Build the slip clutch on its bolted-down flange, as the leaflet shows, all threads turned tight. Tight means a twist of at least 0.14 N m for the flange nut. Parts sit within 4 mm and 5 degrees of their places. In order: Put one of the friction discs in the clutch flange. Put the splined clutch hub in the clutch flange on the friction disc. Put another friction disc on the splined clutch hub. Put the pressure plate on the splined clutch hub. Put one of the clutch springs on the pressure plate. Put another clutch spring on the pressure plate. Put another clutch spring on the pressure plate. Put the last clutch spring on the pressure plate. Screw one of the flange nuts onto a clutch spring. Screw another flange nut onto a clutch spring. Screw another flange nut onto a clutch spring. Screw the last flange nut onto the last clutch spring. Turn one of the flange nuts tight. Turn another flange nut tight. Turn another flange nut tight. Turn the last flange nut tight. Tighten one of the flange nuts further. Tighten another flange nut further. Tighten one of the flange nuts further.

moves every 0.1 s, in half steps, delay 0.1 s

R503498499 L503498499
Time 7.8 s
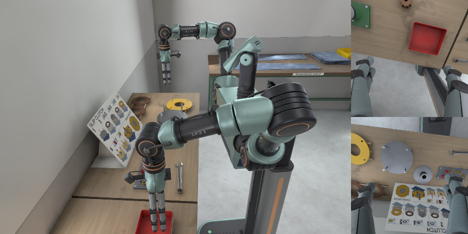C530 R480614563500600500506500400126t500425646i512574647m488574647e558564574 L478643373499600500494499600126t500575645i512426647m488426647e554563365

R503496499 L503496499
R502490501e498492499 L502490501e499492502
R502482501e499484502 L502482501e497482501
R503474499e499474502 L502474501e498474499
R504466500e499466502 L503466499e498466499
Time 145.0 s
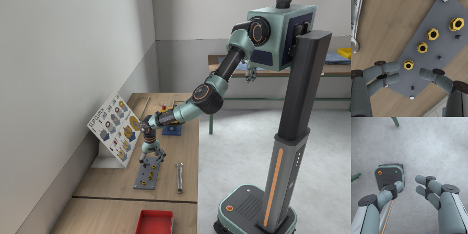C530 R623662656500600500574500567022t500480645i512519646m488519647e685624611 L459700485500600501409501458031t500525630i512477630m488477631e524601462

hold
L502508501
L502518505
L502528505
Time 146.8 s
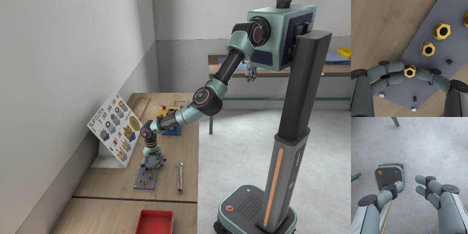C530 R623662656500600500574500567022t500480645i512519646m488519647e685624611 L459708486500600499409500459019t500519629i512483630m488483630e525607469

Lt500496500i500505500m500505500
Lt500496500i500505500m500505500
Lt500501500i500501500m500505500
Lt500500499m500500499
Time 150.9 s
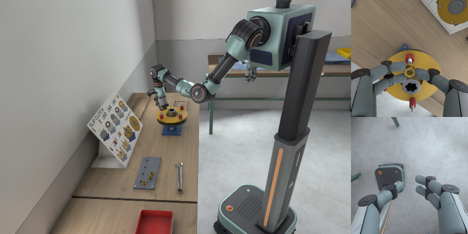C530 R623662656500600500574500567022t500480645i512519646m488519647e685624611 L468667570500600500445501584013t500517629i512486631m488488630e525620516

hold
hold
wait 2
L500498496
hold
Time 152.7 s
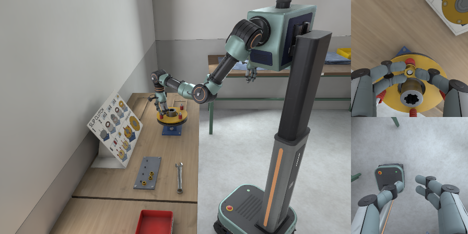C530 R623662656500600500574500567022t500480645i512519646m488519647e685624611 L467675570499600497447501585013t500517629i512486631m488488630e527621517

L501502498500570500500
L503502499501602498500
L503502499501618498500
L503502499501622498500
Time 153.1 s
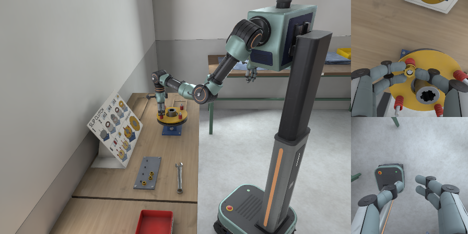C530 R623662656500600500574500567022t500480645i512519646m488519647e685624611 L467675570498600499500501600013t500517629i512486631m488488630e527621517

L503502499501622498500
L503502499500620500500
L503500499500620500500
L503500499501620498500
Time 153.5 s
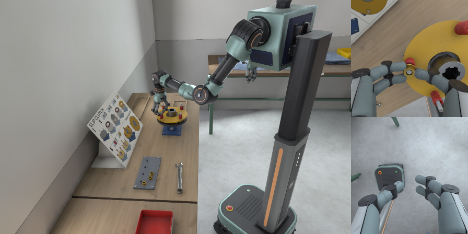C530 R623662656500600500574500567022t500480645i512519646m488519647e685624611 L467675569497600501578502563012t500516629i512486631m488488630e528621515

L503500499501620498500
L503500499501618498500
L504500500501616498500
L504500500501614498500
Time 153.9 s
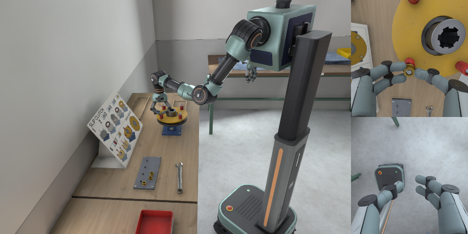C530 R623662656500600500574500567022t500480645i512519646m488519647e685624611 L467675569499600502598501482012t500516629i512486631m488488630e527621514

L504500500500616500500
L504500500500614500500
L507500499501616498500
L507500499501614498500
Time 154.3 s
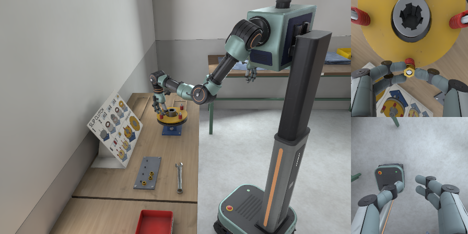C530 R623662656500600500574500567022t500480645i512519646m488519647e685624611 L467675569501600502553502415012t500516629i512486631m488488630e526620515

L507500499499616497500
L507500499498614499500
L505500498500614500500
L506500496501618498500
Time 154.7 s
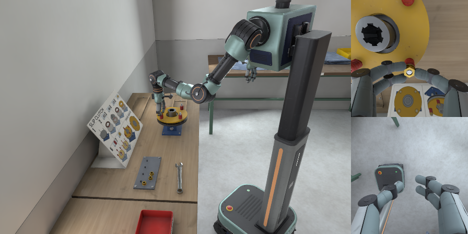C530 R623662656500600500574500567022t500480645i512519646m488519647e685624611 L467675570502600500473501404012t500516629i512487631m488488630e526620516

L506500496499620497500
L506500496498620499500
L506500496500620500500
L505500496501620498500
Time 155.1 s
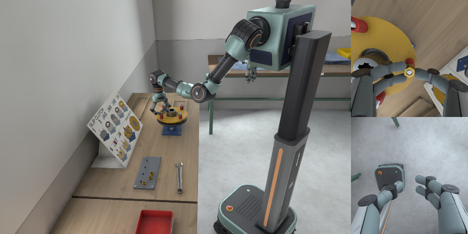C530 R623662656500600500574500567022t500480645i512519646m488519647e685623611 L467675570502600498409501458012t500517629i512487631m488488630e526620518

L505500496499620497500
L505500496498620499500
L503500495500590500500
L503500495500544500500
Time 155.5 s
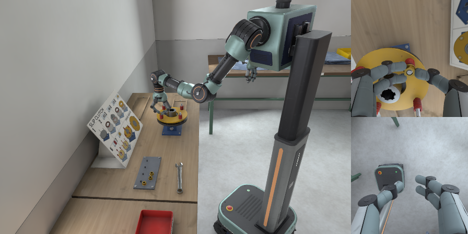C530 R623662656500600500574500567022t500480645i512519646m488519647e685623611 L467675570500600497409501541012t500517629i512487631m488488630e526620518

hold
hold
L502500496501500498500t500498500
L502500496501502498500t500499500i500501500m500501500
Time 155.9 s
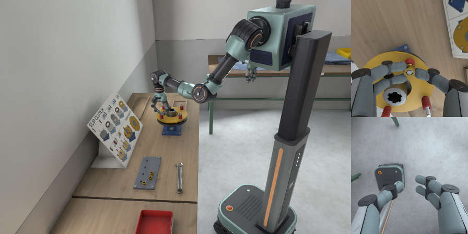C530 R623662656500600500574500567022t500480645i512519646m488519647e685624611 L467675570499600497414501550012t500517629i512487631m488488630e527620518

Lt500501500i500499500m500499500
Lt500503500i500497500m500497500
Lt500504500i500496500m500496500
L502496496t500505500i500494500m500494500
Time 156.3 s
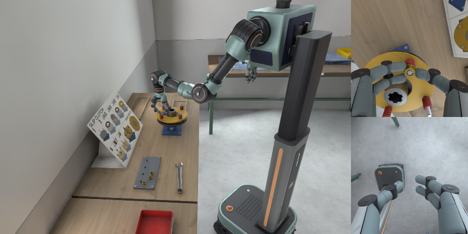C530 R623662656500600500574500567022t500480645i512519646m488519647e685624611 L467675570500600498414501551015t500519629i512485631m488487630e527620518

L501480498t500507500i500492500m500491500
L499464493499494502500t500504500
L496462469499470502500
L496472437501442503500
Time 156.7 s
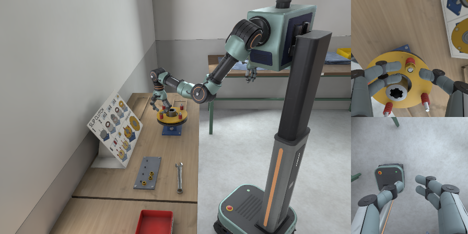C530 R623662656500600500574500567022t500480645i512519646m488519647e685624611 L467671569500600497412501547029t500525629i512478631m488478630e526620517

L494486411501420503500
L490500401502410501500
L489510398502406501500
L490516396501402503500
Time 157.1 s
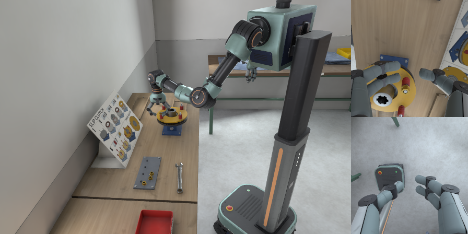C530 R623662656500600500574500567022t500480645i512519646m488519647e685624611 L465669550500600498400500490031t500525629i512477631m488477630e523618499

L492520397501402503500
L493524400501404503500
L492528397502404501500
L491528399502404501500
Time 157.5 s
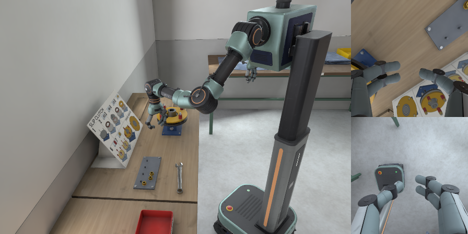C530 R623662656500600500574500567022t500480645i512519646m488519647e685624611 L464674529500600498431499428031t500525629i512477631m488477630e522610477

L490530396499402502500
L492530397499402502500
L492530397501404503500
L492528397501404503500
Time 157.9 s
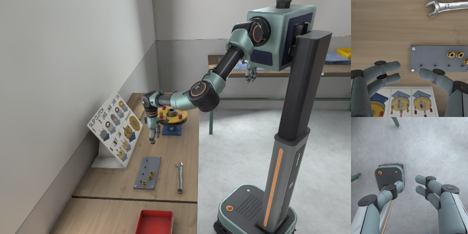C530 R623662656500600500574500567022t500480645i512519646m488519647e685624611 L461681507500600499496499400031t500525629i512477631m488477630e521598462

L493528400502404501500
L492530397502402501500
L491528399499404502500
L491528399499404502500
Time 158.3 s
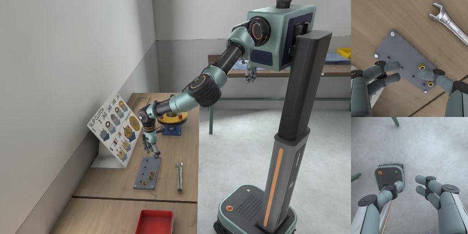C530 R623662656500600500574500567022t500480645i512519646m488519647e685624611 L459688485500600500562500421031t500525629i512477631m488477630e520589455

L494532407500412500500
L496536419500426500500
L498540452499454502500
L501536485499484502500
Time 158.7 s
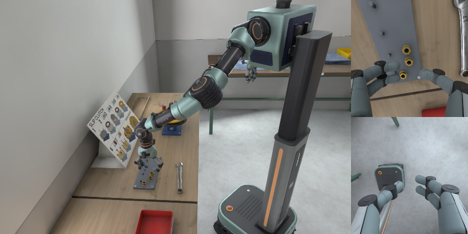C530 R623662656500600500574500567022t500480645i512519646m488519647e685624611 L457696467501600500595499470031t500525629i512477631m488477630e521591455

L503522499
hold
L503498499
hold
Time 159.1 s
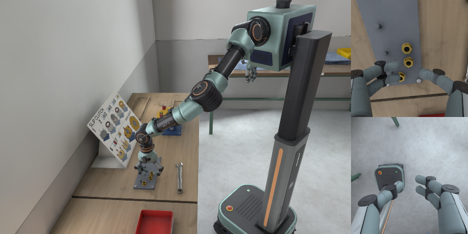C530 R623662656500600500574500567022t500480645i512519646m488519647e685624611 L457700466500600500596500473031t500525629i512477631m488477630e522596458

L503500499
L502508501
L501518503
L500526504
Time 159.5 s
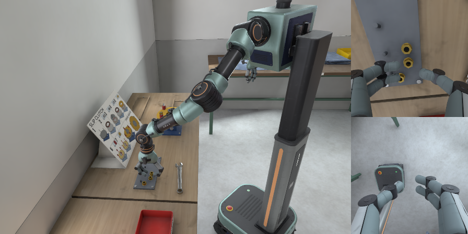C530 R623662656500600500574500567022t500480645i512519646m488519647e685624611 L457701466500600500596500472031t500525629i512477631m488477630e522597459

L501530503500498500500
L502528501
L501518498
L503508499
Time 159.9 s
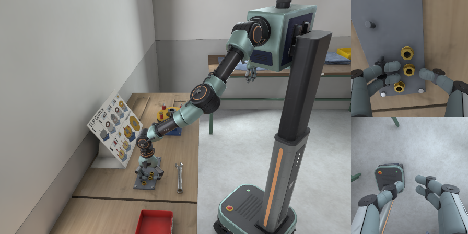C530 R623662656500600500574500567022t500480645i512519646m488519647e685624611 L457707466500600500596500474030t500525629i512478630m488477630e522603466

L504504502
hold
hold
Lt500494500i500504500m500504500
hold
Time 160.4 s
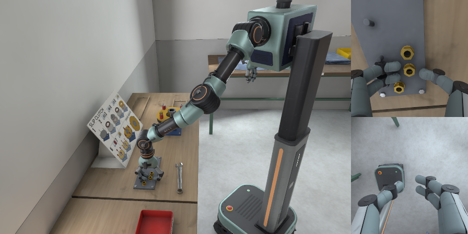C530 R623662656500600500574500567022t500480645i512519646m488519647e685624611 L457708466500600500596500474030t500525629i512478630m488477630e522603467

Lm500504500
Lt500497501i500504501m500504501
Li500504501m500504501
Lt500498501i500504501m500504501
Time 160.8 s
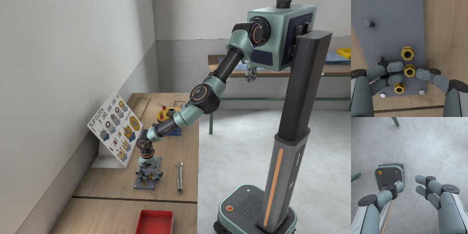C530 R623662656500600500574500567022t500480645i512519646m488519647e685624611 L457708466500600500596500473019t500519629i512483630m488482630e522603467

Lt500497500i500505500m500505500
Lt500497500i500505500m500505500
Lt500501500i500500501m500505500
Lt500500499i500501500m500500499
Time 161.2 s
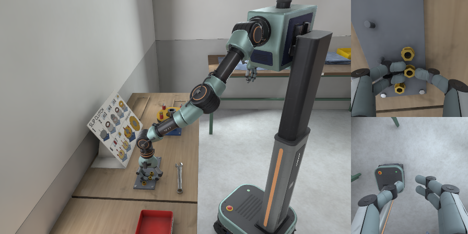C530 R623662656500600500574500567022t500480645i512519646m488519647e685624611 L457708467500600500596500473013t500517630i512486631m488487631e522603467

Lt500498499i500502499m500501499
Lt500496498m500501499
L505492498m500502499
L504474500i500503499
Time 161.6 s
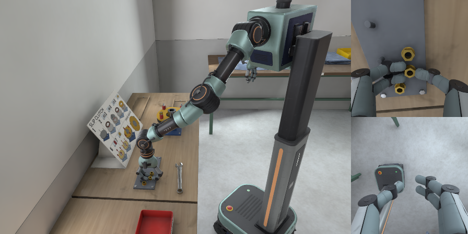C530 R623662656500600500574500567022t500480645i512519646m488519647e685624611 L457708467500600500596500473013t500517629i512486630m488487630e522603467

L503448508502496501500
L507424522502488501500
L520424549500474500500
L531438579500460500500
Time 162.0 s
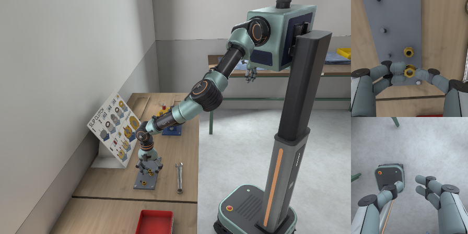C530 R623662656500600500574500567022t500480645i512519646m488519647e685624611 L457696470500600500598500480013t500517629i512486631m488487630e522595457

L536454597500452500500
L536458604500446500500
L535462603501444498500
L536464601503446499500
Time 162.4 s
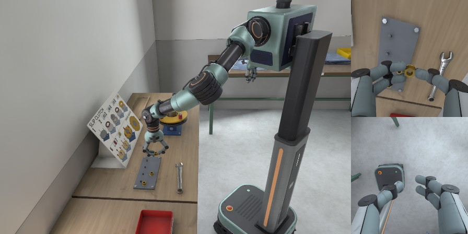C530 R623662656500600500574500567022t500480645i512519646m488519647e685624611 L465687490500600499599500515013t500517629i512486631m488487630e520585452

L536464604502444501500
L537462602500444500500
L536462604500444500500
L535464603500446500500
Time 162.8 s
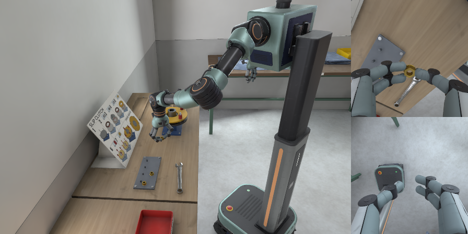C530 R623662656500600500574500567022t500480645i512519646m488519647e685624611 L472679512500600500585500552013t500517629i512486631m488487630e522592455

L536466601500446500500
L536466601500446500500
L537470602500446500500
L538474605500444500500
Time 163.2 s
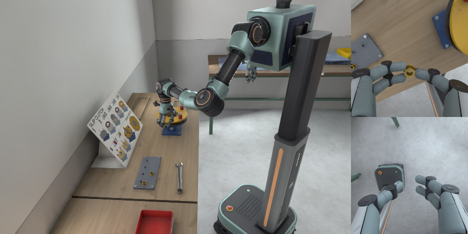C530 R623662656500600500574500567022t500480645i512519646m488519647e685624611 L479672534500600500558500581013t500517629i512486631m488487630e526608468

L538478605500444500500
L538484605500444500500
L537488607500444500500
L536490604499444502500
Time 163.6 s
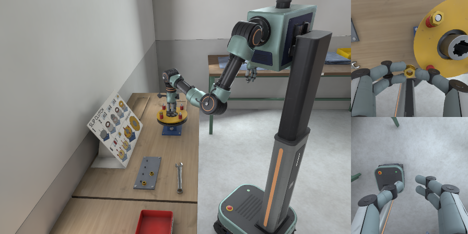C530 R623662656500600500574500567022t500480645i512519646m488519647e685624611 L487668557501600500520500598013t500517629i512486631m488487630e535624493

L536490604499444502500
L538490605502446501500
L536490601502446501500
L533490593500450500500
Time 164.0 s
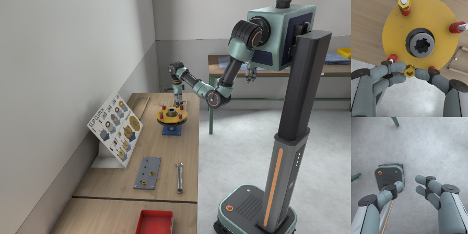C530 R623662656500600500574500567022t500480645i512519646m488519647e685624611 L494666581500600500479500598013t500517629i512486631m488487630e545628520

L528494577500458500500
L518502552500472500500
L508506524502486501500
hold
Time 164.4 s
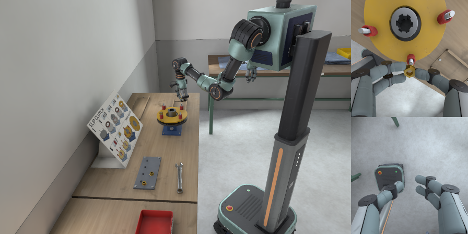C530 R623662656500600500574500567022t500480645i512519646m488519647e685624611 L499666596501600500454501589013t500517629i512486631m488487630e550625536

L500500496
L500498496500500500500
hold
hold
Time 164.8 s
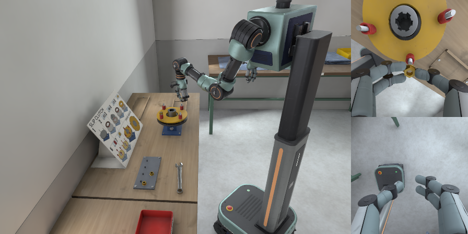C530 R623662656500600500574500567022t500480645i512519646m488519647e685624611 L499666596500600500453500588013t500517629i512486631m488487630e551625537

L500512500
L499522497
L500528496
L499524497
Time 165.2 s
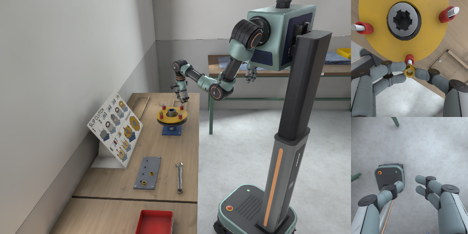C530 R623662656500600500574500567022t500480645i512519646m488519647e685624611 L499669596500600500453500588013t500517629i512486631m488487630e551625537

L499520497
L501514498
L502512496
L502510496500504500500
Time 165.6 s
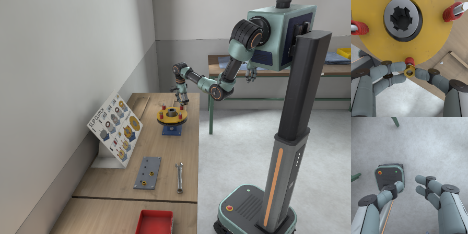C530 R623662656500600500574500567022t500480645i512519646m488519647e685624611 L499674596500600500453500588013t500517629i512486631m488487630e551625536

L501506498500518500500
L501502498500536500500
L501500498502570501500
L501500498501602498500
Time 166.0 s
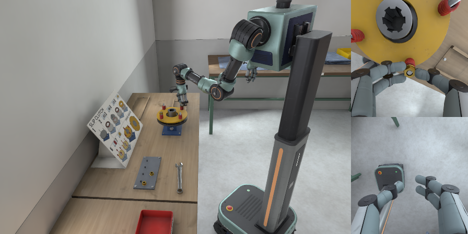C530 R623662656500600500574500567022t500480645i512519646m488519647e685624611 L499675596500600500470500596013t500517629i512486631m488487630e551625536

L503500499501618498500
L503500499501620498500t500497499i500504497
L503500499500620500500
L503500499500618500500
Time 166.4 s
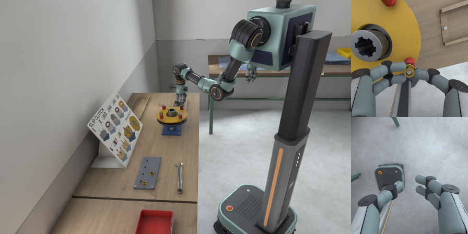C530 R623662656500600500574500567022t500480645i512519646m488519647e685624611 L499675596501600500552500585013t500516629i512486630m488487630e551626536

L503500499501618498500
L503500499501618498500
L503500499503622499500
L504498497502618501500
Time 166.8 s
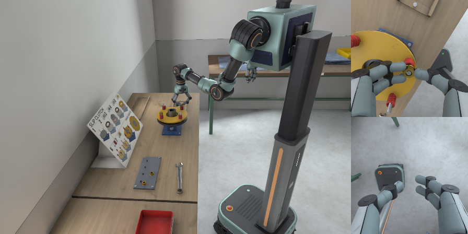C530 R623662656500600500574500567022t500480645i512519646m488519647e685624611 L499675596500600499599500516012t500516629i512486630m488487630e551626536

L504498497500620500500
L504498497500622500500
L504498497501622498500
L504498497501618498500
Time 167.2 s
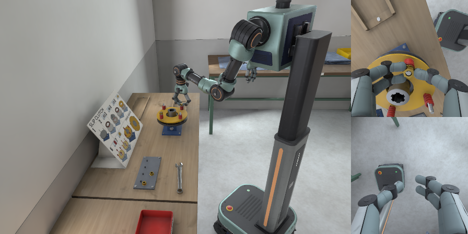C530 R623662656500600500574500567022t500480645i512519646m488519647e685624611 L499675595499600500575501434012t500516629i512486630m488487630e552626536

L504498497500620500500
L504498497500620500500
L504498497498618499500
L504498497498620499500
